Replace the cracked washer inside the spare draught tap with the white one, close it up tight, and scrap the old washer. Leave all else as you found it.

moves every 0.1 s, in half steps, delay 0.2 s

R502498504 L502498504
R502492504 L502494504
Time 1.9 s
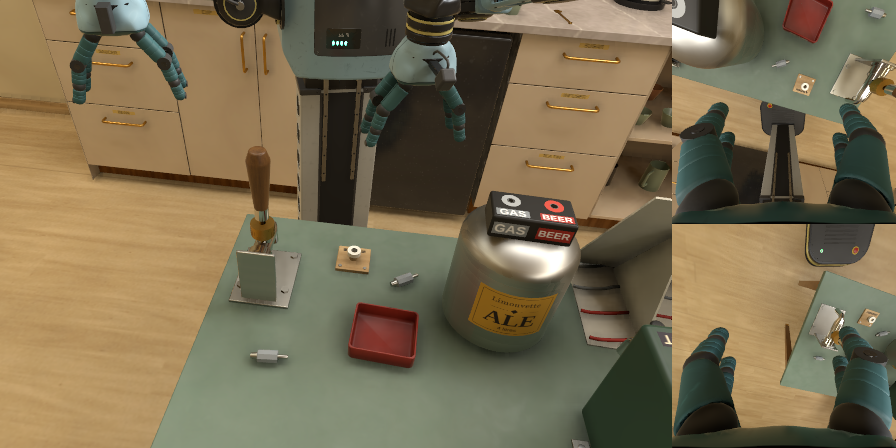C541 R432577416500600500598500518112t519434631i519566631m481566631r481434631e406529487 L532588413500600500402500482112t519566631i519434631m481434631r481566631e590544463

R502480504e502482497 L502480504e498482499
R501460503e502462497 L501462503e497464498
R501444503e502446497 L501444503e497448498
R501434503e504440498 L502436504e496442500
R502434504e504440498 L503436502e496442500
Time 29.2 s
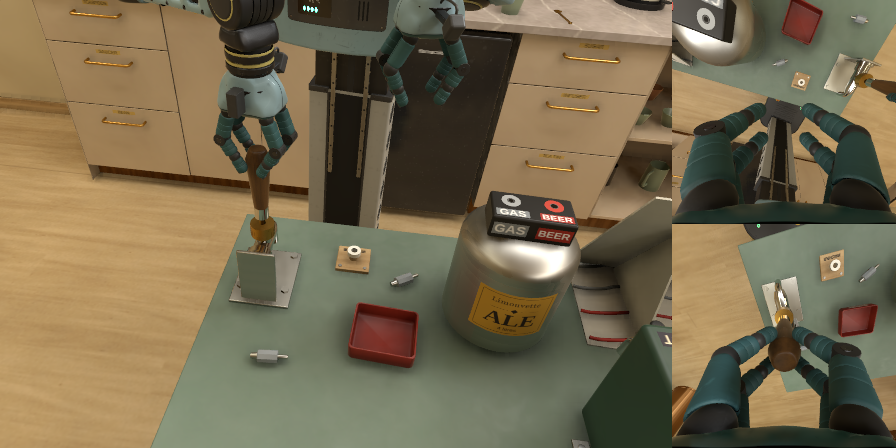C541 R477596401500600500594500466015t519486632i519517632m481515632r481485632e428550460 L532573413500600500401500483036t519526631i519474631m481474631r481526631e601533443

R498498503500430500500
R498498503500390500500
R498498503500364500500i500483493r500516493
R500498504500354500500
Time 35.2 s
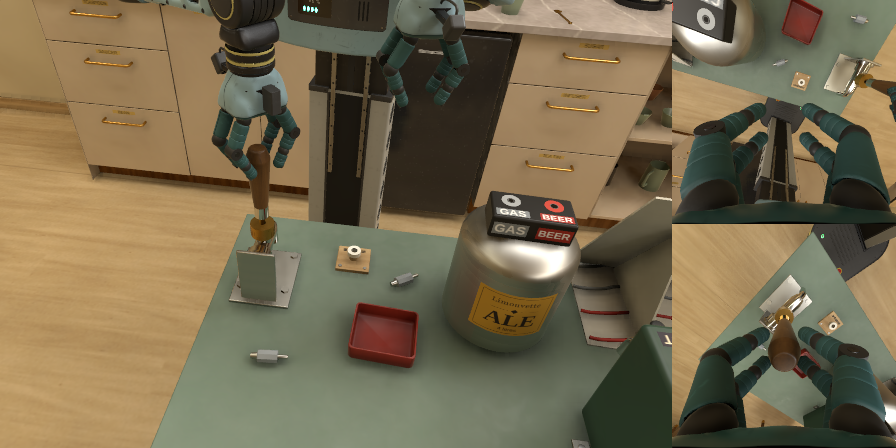C541 R477595401500600500583500556029t519478631i519523632m481523631r481477631e428550460 L532573413500600500401500483036t519526631i519474631m481474631r481526631e601533443

R501498503500610500500
R501498503500572500500t500505500i500494500m500495500r500506500
R498498503t500505500i500494500m500495500r500506500
Rt500505500i500494500m500495500r500506500
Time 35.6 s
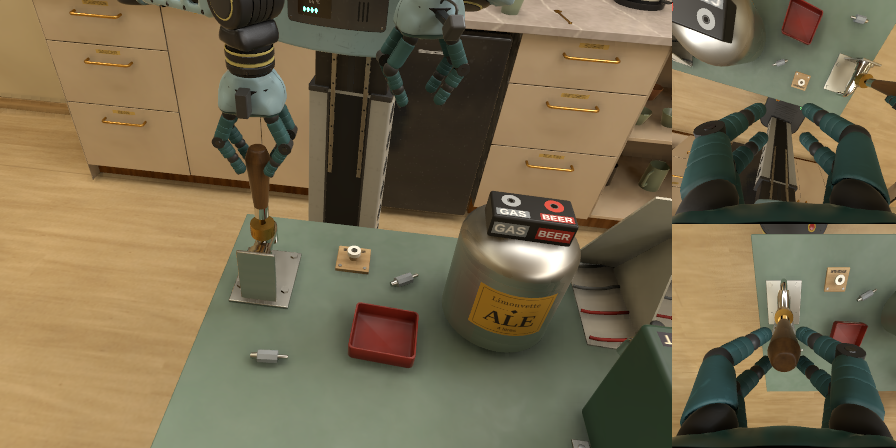C541 R477596401500600500598500481021t519481631i519519632m481520631r481481631e429550460 L532573413500600500401500483036t519526631i519474631m481474631r481526631e601533444

Rt500500499i500496500m500495500r500501500
Rt500502499i500495498m500497499r500504498
Rt500506498i500489495m500492497r500510496
Rt500510496i500484492m500487494r500516493
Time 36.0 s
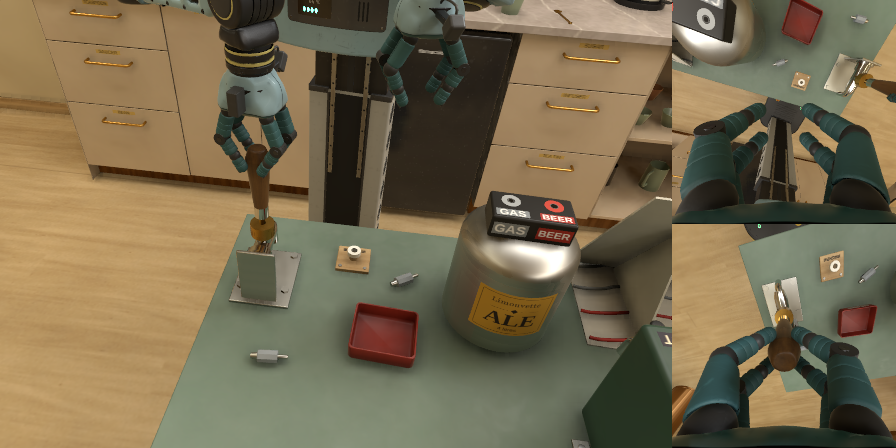C541 R477595401500600500594500466015t519484631i519515632m481515631r481485632e429550460 L532573413500600500401500483036t519526631i519474631m481474631r481526631e601533444

R498498503500476500500t500508497i500488495m500490496r500512495
R498498503498432499500t500506498i500488495
R498498503498390499500
R498498503500364500500i500487495m500490496r500512495
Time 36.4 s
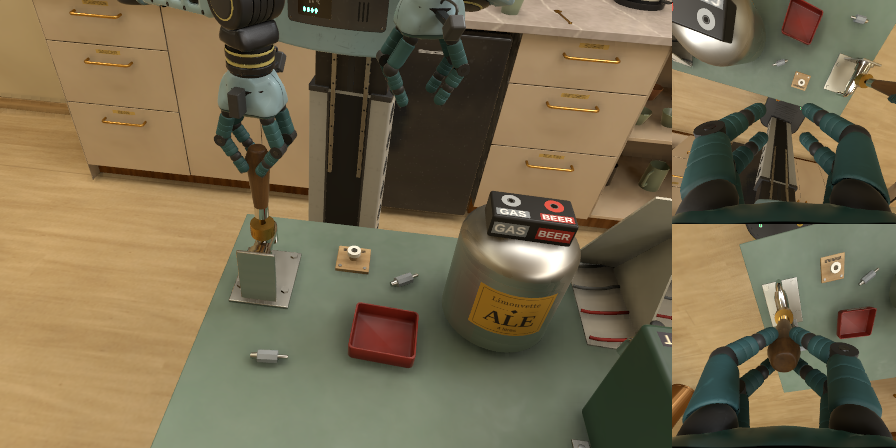C541 R477596401500600500596500473010t519487630i519513631m481513630r481487631e429550460 L532573413500600500401500483036t519526631i519474631m481474631r481526631e601533444

R498498503500354500500t499507497i500486494m500489495r500514494
R498498503500352500500t499508497i500484493m500487494r500515493
R498498503498350499500i500483493m500486494r500516493
R498498503497350501500
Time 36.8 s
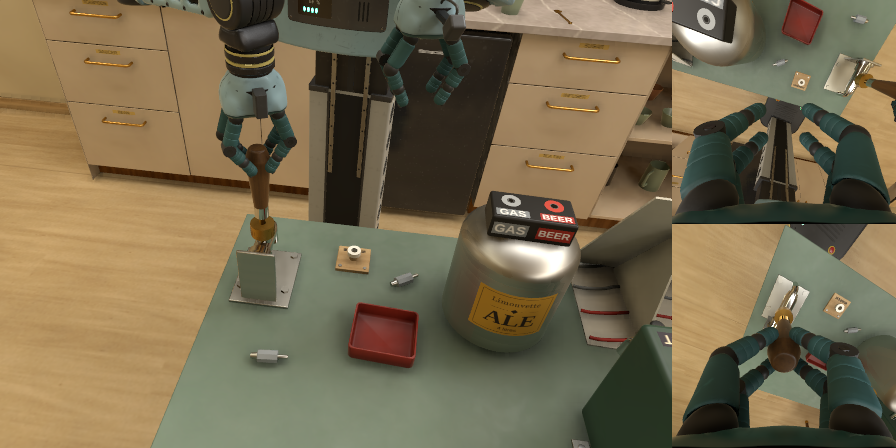C541 R477596401500600500590500544010t519487630i519513631m481513630r481487631e428551460 L532573413500600500401500483036t519526631i519474631m481474631r481526631e601533444

R498498503497350501500
R499498502499350502500
R499498502500350500500
R499498502500348500500
